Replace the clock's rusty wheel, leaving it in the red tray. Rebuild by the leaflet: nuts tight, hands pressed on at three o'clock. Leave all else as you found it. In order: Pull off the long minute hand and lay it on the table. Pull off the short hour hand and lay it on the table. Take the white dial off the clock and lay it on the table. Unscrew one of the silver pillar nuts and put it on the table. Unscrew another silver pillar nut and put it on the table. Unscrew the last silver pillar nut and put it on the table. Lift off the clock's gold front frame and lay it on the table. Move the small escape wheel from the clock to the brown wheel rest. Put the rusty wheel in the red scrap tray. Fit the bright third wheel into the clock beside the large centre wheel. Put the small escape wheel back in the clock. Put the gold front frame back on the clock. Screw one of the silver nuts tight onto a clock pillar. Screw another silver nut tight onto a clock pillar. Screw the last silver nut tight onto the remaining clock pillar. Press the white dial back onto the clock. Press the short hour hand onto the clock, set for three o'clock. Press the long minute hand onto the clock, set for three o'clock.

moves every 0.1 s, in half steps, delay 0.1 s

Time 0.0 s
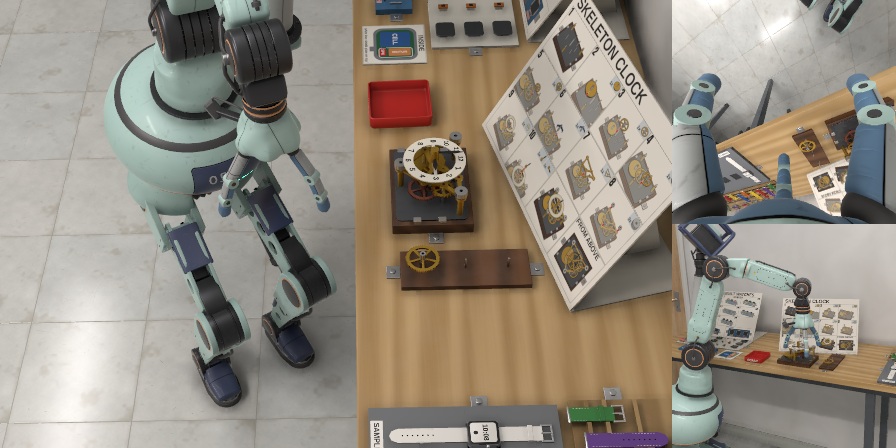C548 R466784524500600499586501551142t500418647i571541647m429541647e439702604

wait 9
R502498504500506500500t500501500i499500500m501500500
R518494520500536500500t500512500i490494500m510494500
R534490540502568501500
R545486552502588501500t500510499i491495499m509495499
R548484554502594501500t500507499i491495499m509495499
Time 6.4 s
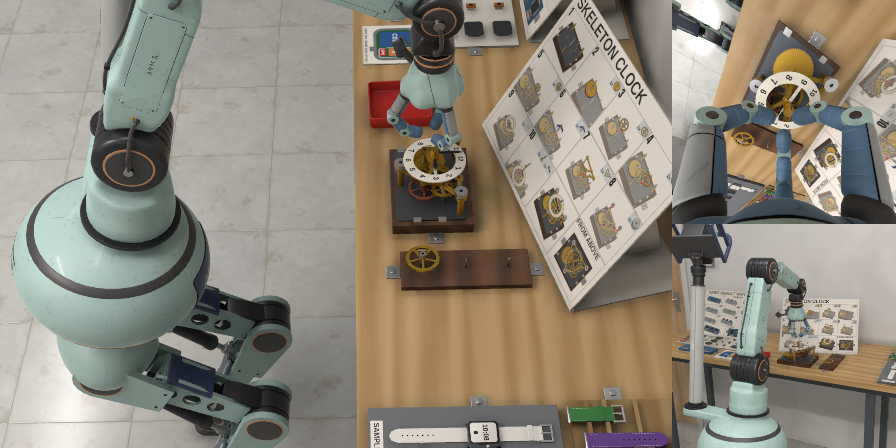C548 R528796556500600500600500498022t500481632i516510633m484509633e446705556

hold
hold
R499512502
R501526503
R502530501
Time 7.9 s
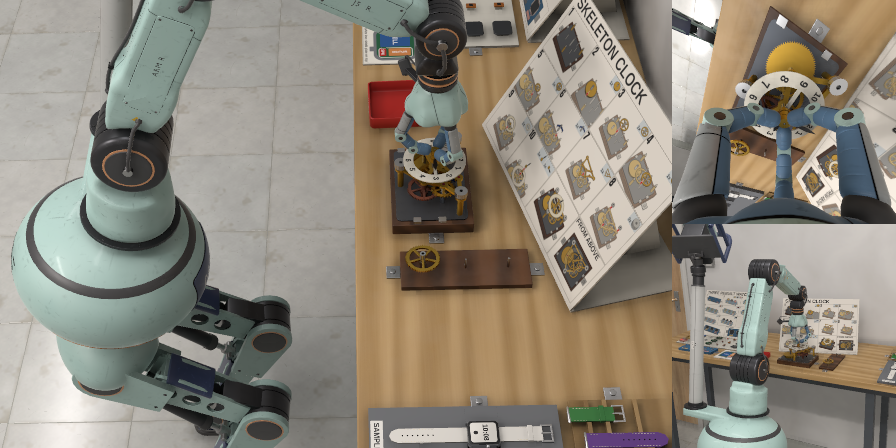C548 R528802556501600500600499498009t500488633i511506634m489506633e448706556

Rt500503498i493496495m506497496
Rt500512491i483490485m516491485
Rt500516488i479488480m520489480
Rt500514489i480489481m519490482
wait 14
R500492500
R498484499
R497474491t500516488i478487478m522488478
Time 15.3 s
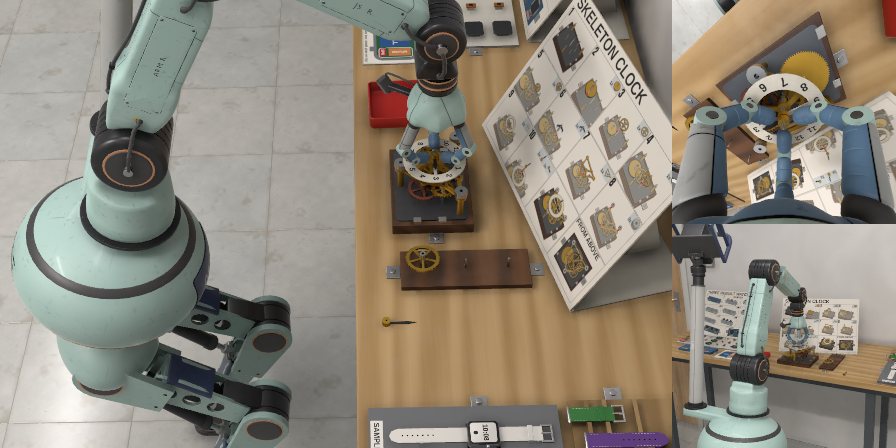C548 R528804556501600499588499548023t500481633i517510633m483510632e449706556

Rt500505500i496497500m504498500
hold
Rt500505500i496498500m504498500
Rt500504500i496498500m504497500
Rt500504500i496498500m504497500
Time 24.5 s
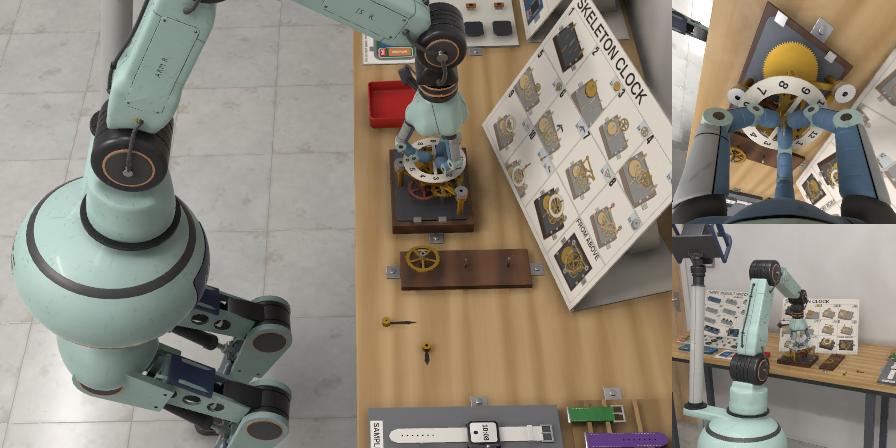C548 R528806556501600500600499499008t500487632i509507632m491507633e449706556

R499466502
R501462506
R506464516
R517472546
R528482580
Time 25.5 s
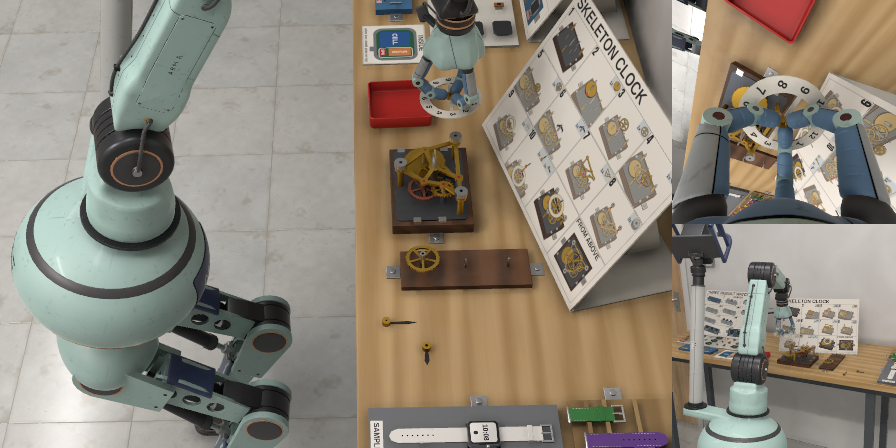C548 R538795585501600499600499499008t500487632i509507632m491507632e458712566

R535502601
R537502602
R535508598
R532530589
R526556573
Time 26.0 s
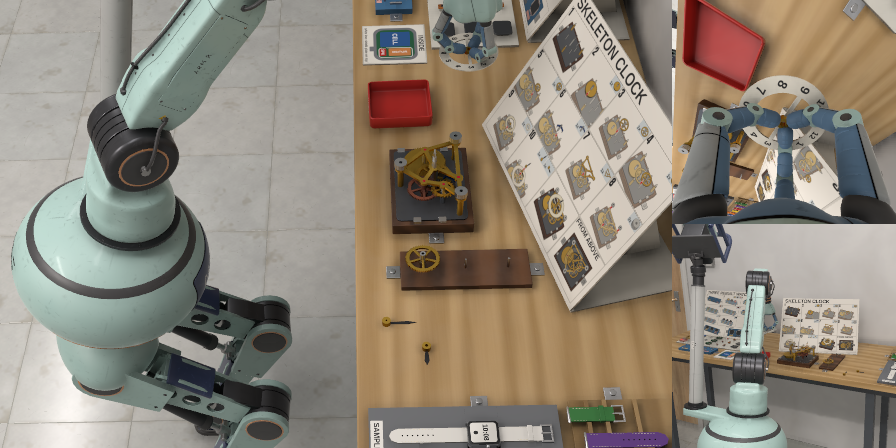C548 R548796613500600499600500499008t500487632i509507632m491507632e471724579

R517584546
R508600517
R501596503
R498584499
R499556497
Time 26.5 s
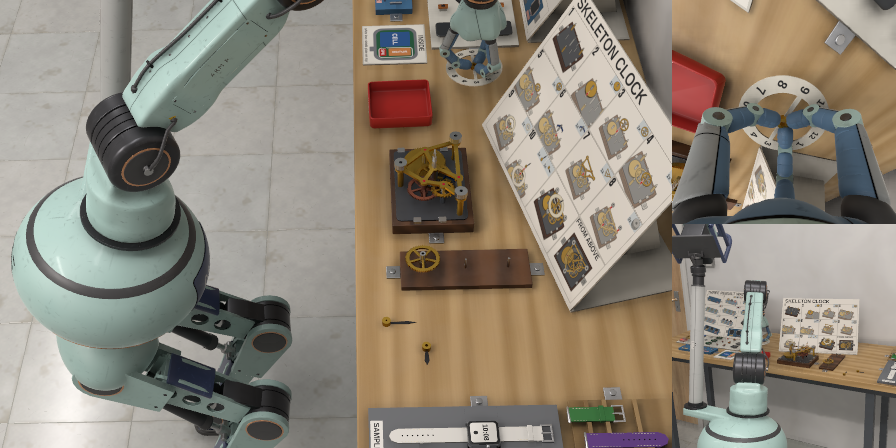C548 R551820622500600499600500499008t500487632i509507632m491507632e478733584

R499536497t500507496i490493493m510492492
R501516498t500503499i496498498m504497498
R500504500t500499500i501500500m499500500
Rt500497500i503502500m497502500
Rt500495500i504503500m496503500
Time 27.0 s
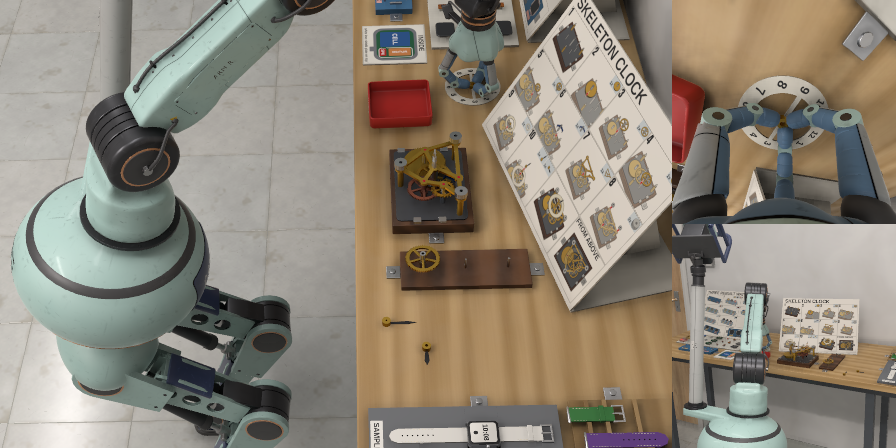C548 R551826621501600500600499499010t500485632i510507633m490507633e479734584

Rt500483501i517509500m483509500
Rt500479502i520510500m480510500
Rt500480501i520510499m481509499
Rt500486501i513507499m489505499
Rt500495501i505503501m496502501
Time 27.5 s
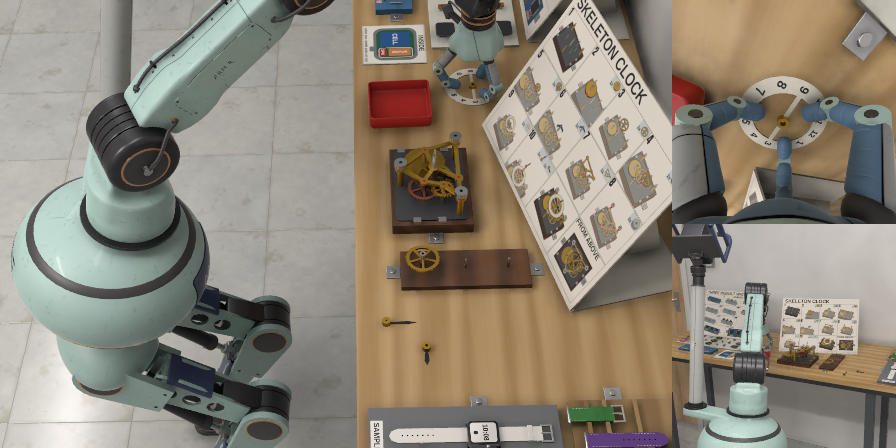C548 R551826621501600500600499499045t500468631i526514630m474515630e479734584

Rt500502502i497499501m503498501
Rt500508501i491496499m509495499
R500498500t500511498i486493495m513492494
R500482500t500511496m511493495
R500466500t500495501i508504504m492505504
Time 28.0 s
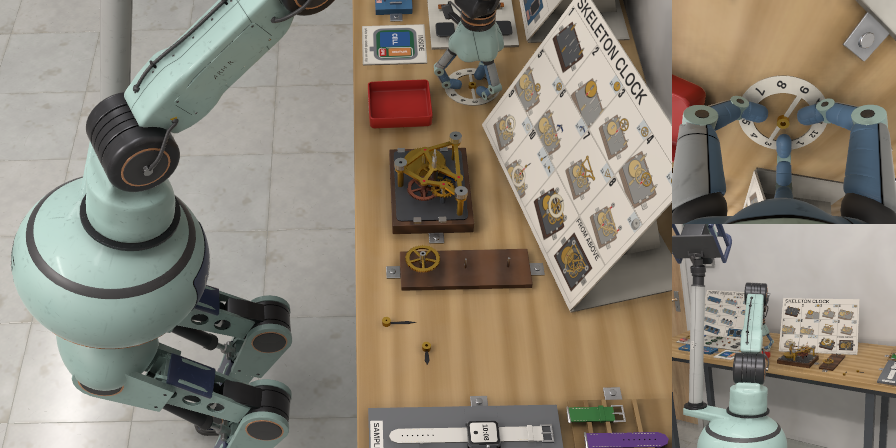C548 R551826621501600500600499499025t500476630i516510627m484509627e478734584

R500474500
Ri511506506
Rt500497501
hold
hold
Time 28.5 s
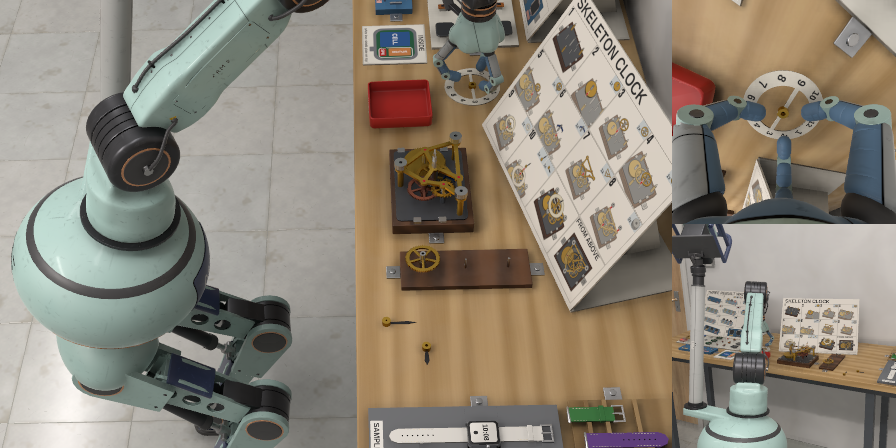C548 R551822621501600500600499499045t500469632i526515633m474515632e478733584

R500468500500516500500
R500436500500532500500
R500420500500554500500
R500416500500572500500
R495414497500580500500
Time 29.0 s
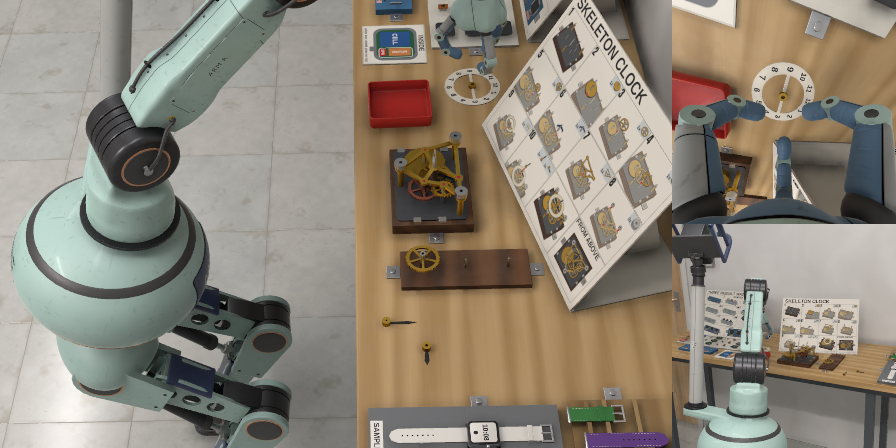C548 R551806621501600500592499461045t500469632i526515633m474515632e475729583

R486418485500582500500
R469444464500584500500
R455474445500582500500
R450490442500572500500
R456496451499560502500
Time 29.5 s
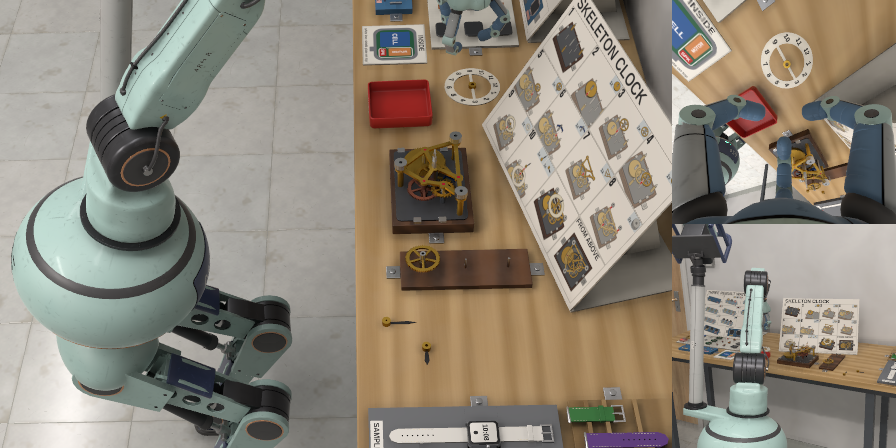C548 R542793611502600500539500408045t500469632i526515633m474515632e464717574

R476500472499534502500
hold
hold
hold
R500500500500500500500t500500501m500500501
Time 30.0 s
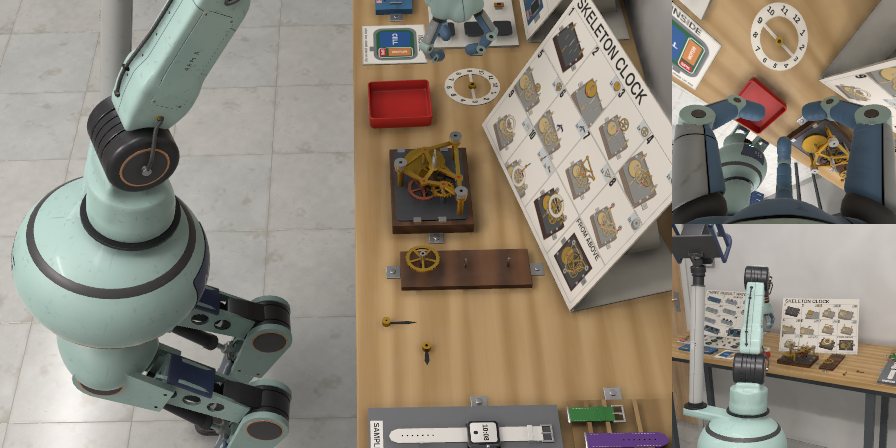C548 R539793607501600500524500403045t500469632i526515633m474516632e461714572

Rt500494506i506504505m495503506
Rt500481513i519511514m481511514
Rt500463514i530518514m470517514
Rt500462508i534520508m466519508
Rt500468501
Rt500483498i514508499m485508499
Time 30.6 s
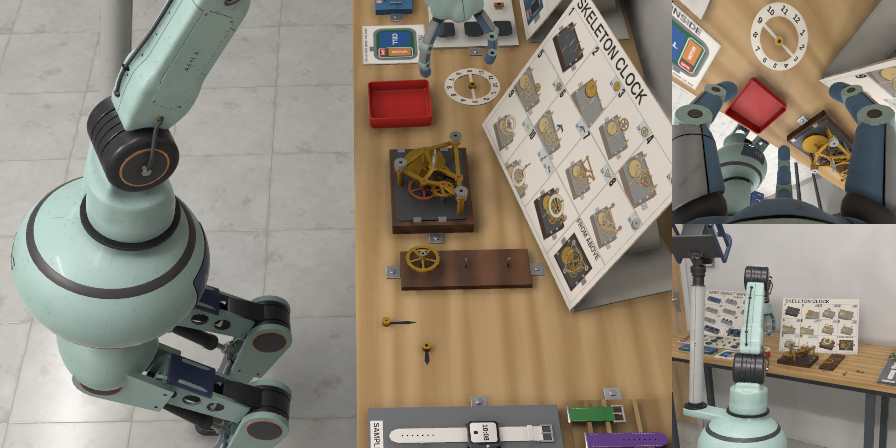C548 R539793607501600500524500403131t500425648i563537648m437536648e461714572

Rt500494499i508504499m492505499
Rt500497499
hold
R501500496500506500500t500505500i495497500m505497500
R500500468500534500500t500514501i489494500m511494500
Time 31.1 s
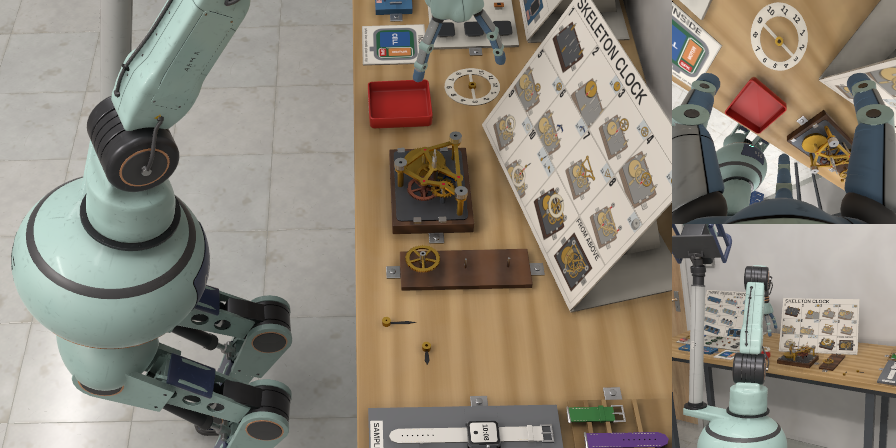C548 R539793607501600500523500403142t500418646i570540647m430540647e461714572

R498500438500568500500t500513500
R497500418500588500500t500509499i491495499m508495499
R496502410498596499500t500505499i491495499m508495499
R498500407498602499500t500505500i490495500m509495500
R497500408500600500500t500505500i490494500m510494500
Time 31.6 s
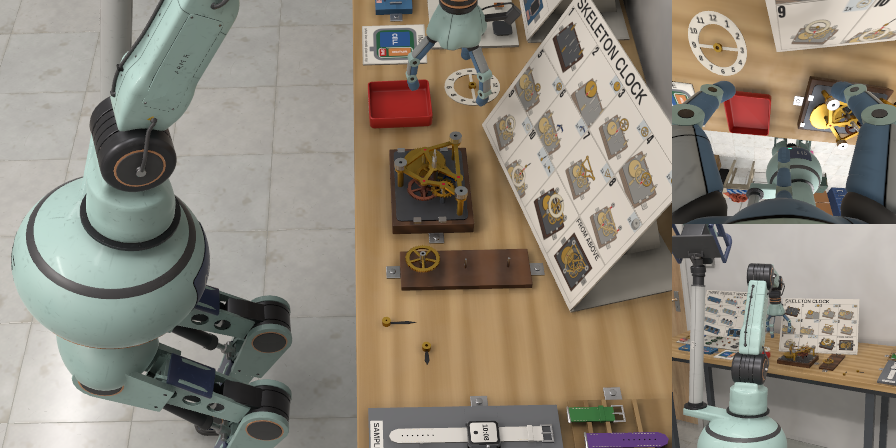C548 R538793585501600500444500417111t500435646i553531646m446531647e456710564

R497502416500592500500t500507500i489494500m510494500
R498504428499578502500t500508500i490494500m510494500
R499520458499546502500t500508500i490494500m510494500
R500538486t500508500i490494500m510494500
R500542500t500508500i490494500m510494500
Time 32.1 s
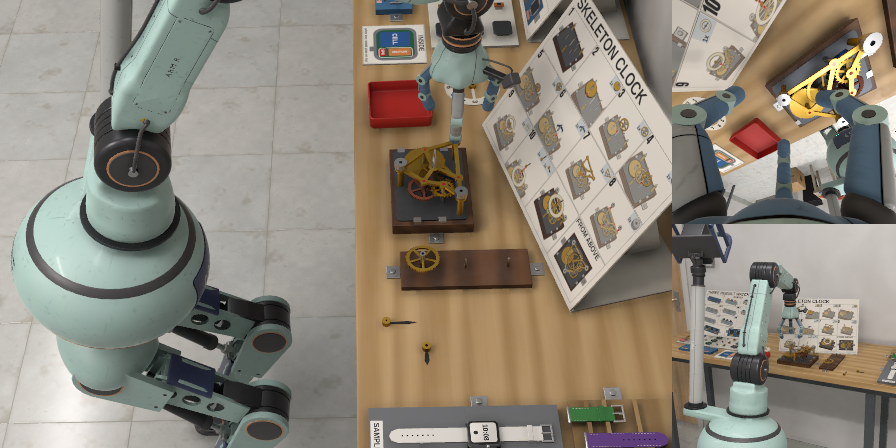C548 R538799570500600500408500461077t500447646i537521647m462522647e456709560

R499540502t500509500i490494500m511494500
R500534500t500512500i490494500m511494500
R500528500t500505500i496497500m505497500
R500516500t500505500i496497500m505497500
Rt500505500i496498500m505497500
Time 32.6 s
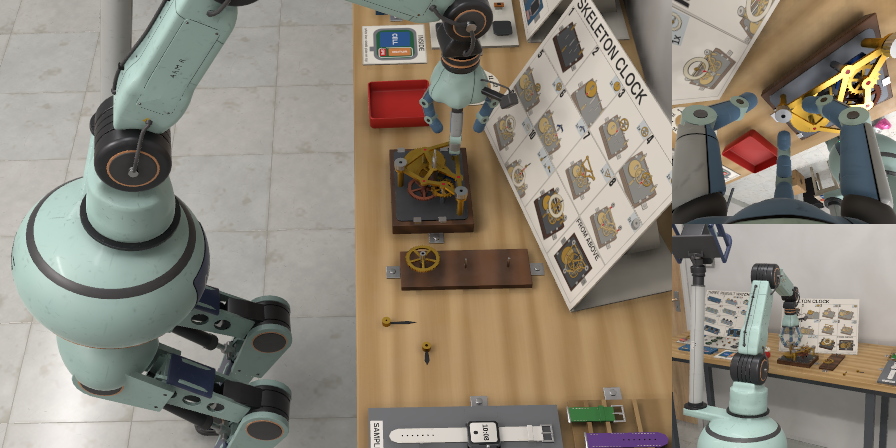C548 R538806570500600500408500460055t500458647i528516647m472516647e458711560

Ri495498500
Rt500505500i495498500m505497500
Rt500505500i496498500m505497500
Rt500505500i496497500m505497500
Rt500505500i496497500m505497500
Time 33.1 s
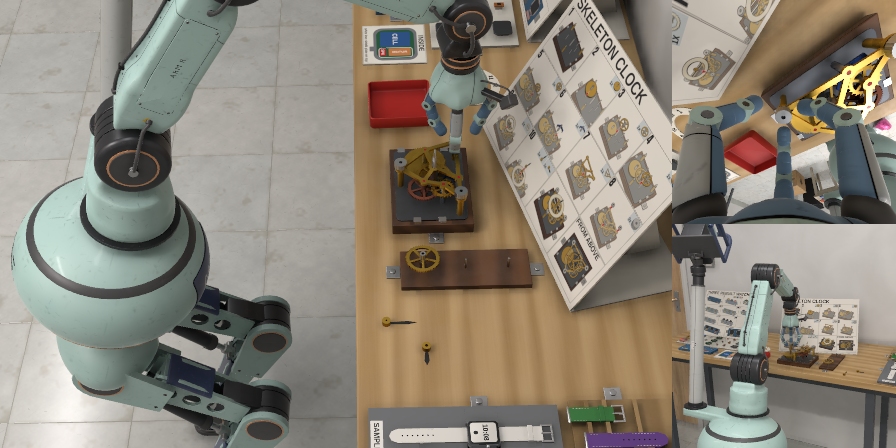C548 R538806570500600500408500460037t500467647i521512647m481511647e458711560

Rt500505500i496497500m505497500
Rt500505500i495498500m505497500
Rt500505500i495498500m505497500
Rt500505500i495497500m505497500
Rt500505500i495497500m505497500
